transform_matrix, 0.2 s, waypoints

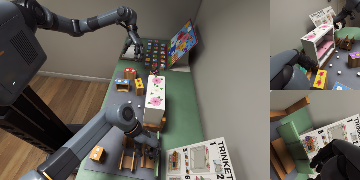R 593 -219 153, -3 -48 -88, 99 8 -8, 22, tips 17 27 124, 25 66 125, 6 67 125, -13 40 66. L 501 304 240, -27 -32 -91, -75 66 0, 96, tips 17 11 122, 28 -100 125, 6 -106 125, -13 -40 67. Base. Camera 547 -357 719, -1 64 -77, 100 4 2
right matrix: -0.111 0.993 -0.033 0.593 0.876 0.082 -0.476 -0.219 -0.470 -0.082 -0.879 0.153; gripper: 0.022; thumb: 0.017 0.027 0.124; index: 0.025 0.066 0.125; middle: 0.006 0.067 0.125; ring: -0.013 0.040 0.066
left matrix: -0.597 -0.755 -0.272 0.501 -0.686 0.656 -0.315 0.304 0.416 -0.001 -0.909 0.240; gripper: 0.096; thumb: 0.017 0.011 0.122; index: 0.028 -0.100 0.125; middle: 0.006 -0.106 0.125; ring: -0.013 -0.040 0.067
base: 0.000 0.000 0.000

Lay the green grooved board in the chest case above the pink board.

right matrix: 0.044 0.999 -0.032 0.637 0.924 -0.053 -0.379 -0.216 -0.380 -0.013 -0.925 0.138; gripper: 0.023; index: 0.026 0.066 0.125; ring: -0.013 0.041 0.066
left matrix: -0.597 -0.755 -0.273 0.501 -0.686 0.656 -0.316 0.304 0.417 -0.001 -0.909 0.239; index: 0.029 -0.104 0.124
